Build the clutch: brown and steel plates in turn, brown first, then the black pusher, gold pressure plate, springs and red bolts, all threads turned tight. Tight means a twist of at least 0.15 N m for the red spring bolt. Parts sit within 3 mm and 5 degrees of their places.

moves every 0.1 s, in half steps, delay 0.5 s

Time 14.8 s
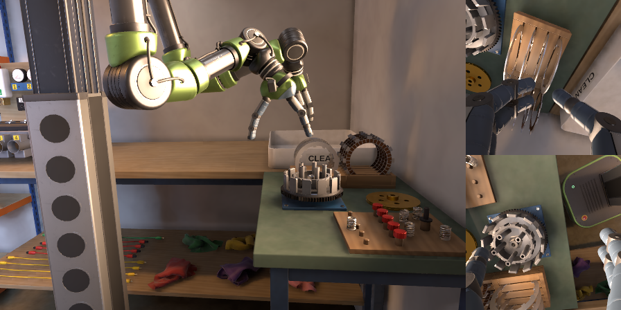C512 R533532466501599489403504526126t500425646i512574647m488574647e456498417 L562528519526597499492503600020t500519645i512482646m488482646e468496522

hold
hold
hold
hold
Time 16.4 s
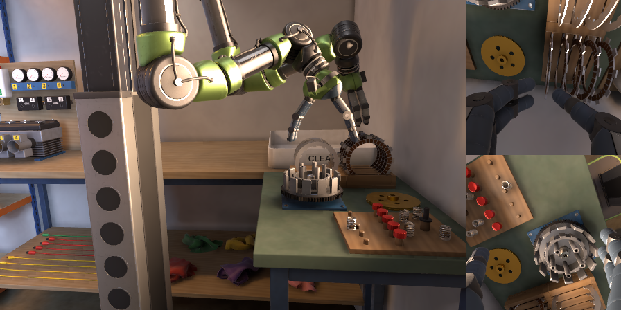C512 R553532451499599489411504545126t500425646i512574647m488574647e467498419 L592528496525597494514503599021t500519645i512482646m488482646e501496519

E557559
hold
hold
hold
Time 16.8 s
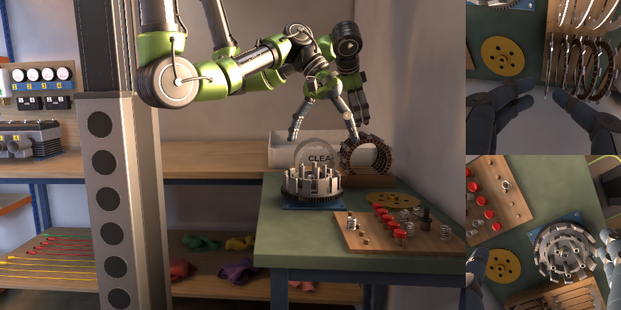C512 R553532451498599489411503545126t500425646i512574647m488574647e467498419 L592528496525597494514503599021t500519645i512482646m488482646e501496519

hold
hold
hold
hold
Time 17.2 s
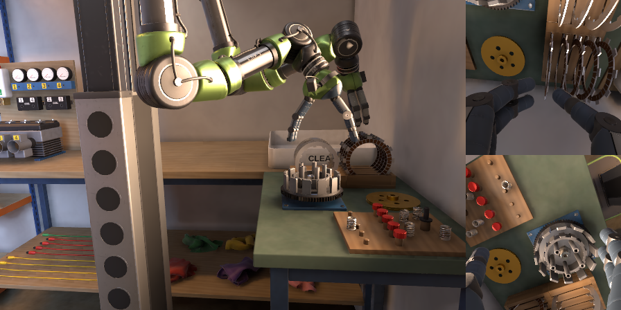C512 R553532451499599489411504545126t500425646i512574647m488574647e467498419 L592528496525597494514503599021t500519645i512482646m488482646e501496519

L502520504t500499500
L507544507t500493498i500505499m500505499
L509562511t500497500i500503500m500503500
L509562509500500502500t500494498i500504499m500504499
L509552505t500486494i500511496m500511496
L508542501t500498500i500501500m500501500
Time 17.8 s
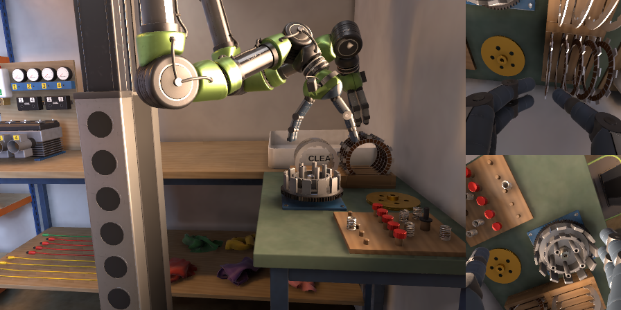C512 R553532451499599489411504545126t500425646i512574647m488574647e467498419 L592528496525597494514503599021t500519645i512482646m488482646e501496519

L506526499t500493498i500506498m500506498
Lt500505503i500497502m500497502
Lt500507503i500497502m500497502
Lt500509503i500495502m500495502
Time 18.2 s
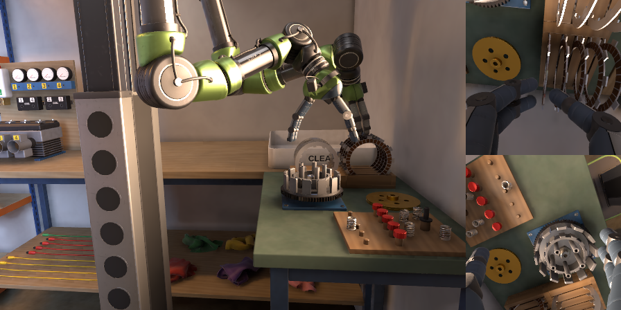C512 R553532451499599489411504545126t500425646i512574647m488574647e467498419 L593536497525597494514503599014t500515645i512485646m488485646e500496520

Lt500505502i500497501m500497501
Lt500502501
hold
Lt500500501i500501500m500501500
